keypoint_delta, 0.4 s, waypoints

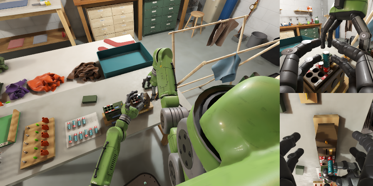R 62 627 502, -19 98 -8, 39 0 -92, 100, tips 18 -58 147, 18 58 147, -18 58 146, -18 -58 146. L -7 600 457, 42 -7 90, 91 5 -42, 19, tips 18 17 147, 18 -17 146, -18 -17 147, -18 18 147. Base. Camera 1621, 0 78 62, 100 0 0

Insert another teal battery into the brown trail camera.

R500500500498500504502500496t500500500i500499500m500501500r500500500 L475488479498517503488520504t500500500i500500500m500499500r500500500 B500500500
